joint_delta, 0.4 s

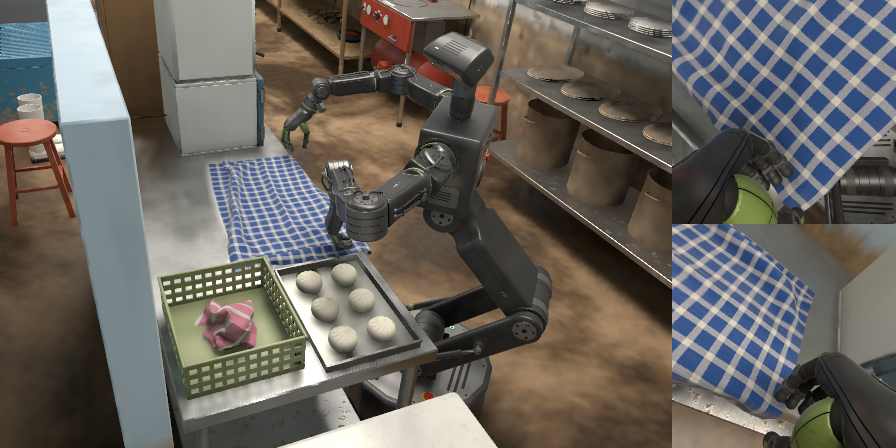R joints 91 40 -98 75 94 -54 -1, 600 -199 847, -12 -7 -99, 81 58 -14, 32, tips 15 24 124, 21 70 125, 4 70 125, -13 70 122, -28 72 109. L joints 115 81 -124 143 92 -80 95, 224 237 848, -57 -41 -71, -59 -40 70, 31, tips 15 -24 124, 21 -70 125, 4 -70 125, -12 -70 121, -28 -72 109. Torso joints 331. Camera -194 1588 1804, 28 -79 -55, -93 -37 7

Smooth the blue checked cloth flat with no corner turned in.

R502500501500501497500500t500500499i500501501m500500500r500500500l500500500 L503501504498506496497501t500500500i500500500m500500500r500500500l500500500
